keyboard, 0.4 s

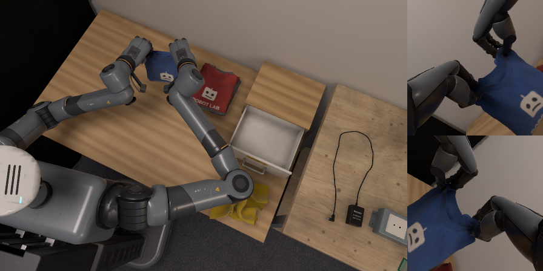R -87 912 612, 5 84 54, -37 -48 79, 2, tips 16 34 124, 24 53 126, 6 53 126, -13 48 121. L -208 913 619, 5 84 53, -47 49 -73, 0, tips 16 -33 123, 24 -49 124, 6 -48 125, -13 -47 121. Base. Camera 1196, 0 95 30, 100 0 0

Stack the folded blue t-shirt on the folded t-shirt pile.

R> d1 r1 x2 L> d1 r1 B 0 0 -7.0
